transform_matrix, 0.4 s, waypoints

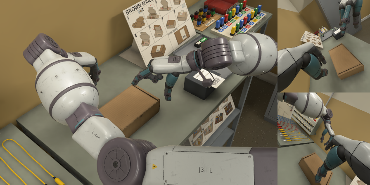R 632 23 225, 34 17 -93, 82 43 38, 74, tips 22 -7 153, 22 121 154, 8 55 93. L 837 131 203, 1 -10 -100, -4 99 -10, 20, tips 21 -38 153, 30 -78 154, 6 -78 154. Base. Camera 141 670 952, 48 -56 -68, -76 -65 0
right matrix: -0.459 0.821 0.341 0.632 0.889 0.428 0.166 0.023 -0.009 0.379 -0.925 0.225; gripper: 0.074; thumb: 0.022 -0.007 0.153; index: 0.022 0.121 0.154; middle: 0.008 0.055 0.093
left matrix: -0.999 -0.038 0.007 0.837 -0.038 0.994 -0.098 0.131 -0.003 -0.098 -0.995 0.203; gripper: 0.020; thumb: 0.021 -0.038 0.153; index: 0.030 -0.078 0.154; middle: 0.006 -0.078 0.154
base: 0.000 0.000 0.000

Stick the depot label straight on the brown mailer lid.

right matrix: -0.347 0.805 0.482 0.590 0.937 0.316 0.148 -0.062 -0.033 0.503 -0.864 0.204; gripper: 0.057; thumb: 0.022 0.004 0.153; index: 0.022 0.104 0.155
left matrix: -1.000 0.025 -0.001 0.824 0.025 1.000 -0.010 0.130 0.000 -0.010 -1.000 0.159; index: 0.030 -0.077 0.154
